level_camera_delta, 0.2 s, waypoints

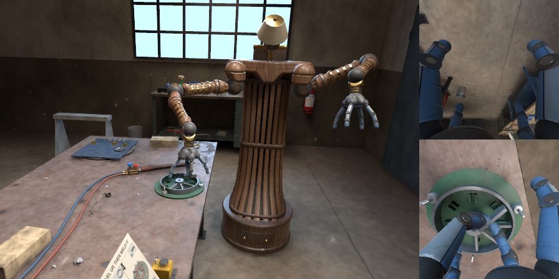R -105 742 1602, 0 100 -1, 30 -1 -95, 1, tips 0 -10 177, 116 0 176, 0 11 178, -115 0 177. L 822 408 1572, -1 95 -32, 73 23 64, 195, tips 0 110 179, 110 0 179, 0 -110 179, -110 0 179. Base. Camera 1571, 1 31 95, 100 -3 0

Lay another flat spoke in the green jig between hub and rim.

R499506500500500500499t500523483i500500500m500465472r500500500 L500500500500500500500 B500500500
